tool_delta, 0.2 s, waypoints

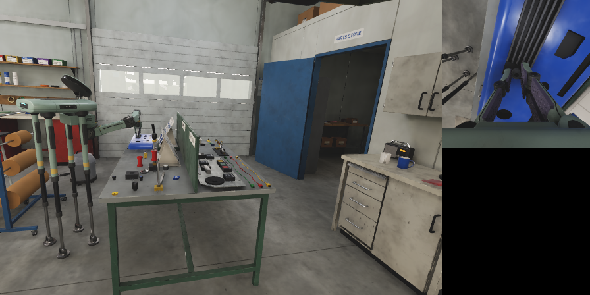R -890 521 2526, 0 100 0, 83 0 57, 17. Base. Camera 629, 1 23 97, 100 -6 0

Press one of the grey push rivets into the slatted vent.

R500500506500500500493 B500500500
